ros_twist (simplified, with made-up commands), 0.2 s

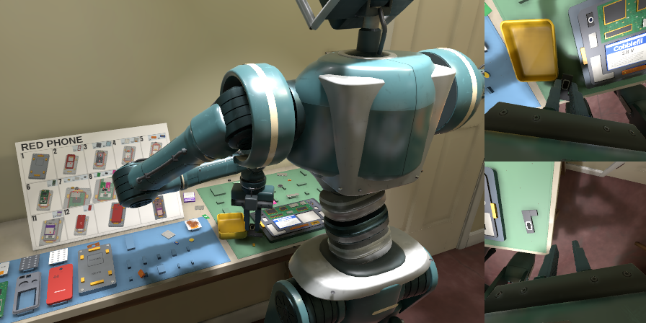R 270 -307 81, 0 0 -100, 40 -92 0, 27. L 259 120 48, -1 1 -100, -50 -86 0, 17. Base. Camera -518 461 656, 84 -34 -44, -37 -93 0

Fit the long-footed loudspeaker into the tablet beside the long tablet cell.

right_twist: {linear: {x: 0.000, y: 0.000, z: 0.000}, angular: {x: 0.00, y: 0.00, z: 0.00}}
right_gripper: {position: 0.027}
left_twist: {linear: {x: 0.017, y: -0.181, z: -0.019}, angular: {x: -0.04, y: 0.00, z: 1.30}}
left_gripper: {position: 0.000}
cmd_vel: {linear: {x: 0.000, y: 0.000}, angular: {z: 0.00}}
